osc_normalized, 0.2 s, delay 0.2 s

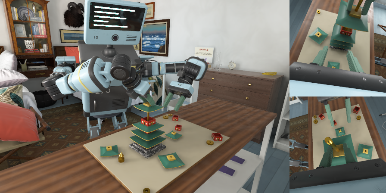R 551 73 234, -24 62 -75, 93 36 0, 31. L 532 194 192, 24 -63 -74, -93 -35 0, 55. Base. Camera 1223 -213 477, -89 35 -29, 37 93 2

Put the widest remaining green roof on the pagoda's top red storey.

[0.001, 0.003, -0.090, 0.000, 0.000, 0.000, 0.56, 0.000, 0.000, 0.000, 0.000, 0.000, 0.000, 0.00, 0.000, 0.000, 0.000]
